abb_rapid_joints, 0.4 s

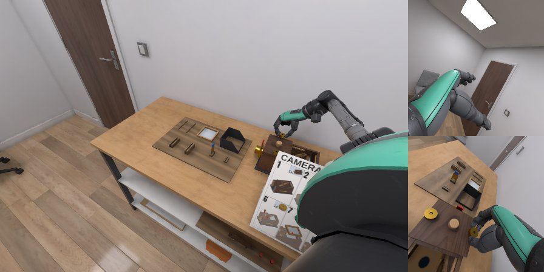R joints 27 58 1 37 85 -73 -75, 414 -649 158, -1 1 -100, 90 43 -1, 18, tips 15 30 124, 24 64 125, 7 62 125, -10 43 56, -22 41 51. L joints 21 43 54 115 82 -73 47, 381 459 682, 69 -71 -15, -69 -58 -44, 96, tips 15 12 123, 21 -106 124, 4 -106 125, -13 -107 122, -28 -104 102. Torso joints 421. Base. Head -30 41. Camera 76 -42 669, 65 -37 -66, -50 -87 0
T_ROB_R: MoveAbsJ [27.0,58.3,0.9,37.3,84.7,-73.4,-75.3], vmax, fine, tool0;
T_ROB_R: g_MoveTo 18.0;
T_ROB_R: Set_thumb [15.3,29.9,124.2];
T_ROB_R: Set_index [23.7,63.8,124.7];
T_ROB_R: Set_middle [6.5,62.0,125.1];
T_ROB_R: Set_ring [-10.1,42.9,55.8];
T_ROB_R: Set_little [-22.0,41.5,51.0];
T_ROB_L: MoveAbsJ [21.3,43.3,53.8,115.2,81.6,-73.5,46.9], vmax, fine, tool0;
T_ROB_L: g_MoveTo 96.0;
T_ROB_L: Set_thumb [15.0,12.0,123.1];
T_ROB_L: Set_index [21.1,-105.6,124.2];
T_ROB_L: Set_middle [4.0,-106.2,125.3];
T_ROB_L: Set_ring [-12.6,-106.9,121.5];
T_ROB_L: Set_little [-28.1,-104.4,102.2];
Set_torso [421.1];
Set_base [0.0,0.0,0.0];
Set_head [-29.8,41.1];

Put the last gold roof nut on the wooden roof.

T_ROB_R: MoveAbsJ [28.4,57.5,0.3,35.0,84.2,-72.8,-77.0], vmax, fine, tool0;
T_ROB_R: g_MoveTo 2.9;
T_ROB_R: Set_thumb [16.3,39.9,121.2];
T_ROB_R: Set_index [22.9,59.7,123.7];
T_ROB_R: Set_middle [5.5,54.0,121.1];
T_ROB_R: Set_ring [-10.6,42.4,56.1];
T_ROB_R: Set_little [-21.7,41.5,51.1];
Set_base [-0.1,-0.1,0.0];
Set_head [-29.6,41.0];
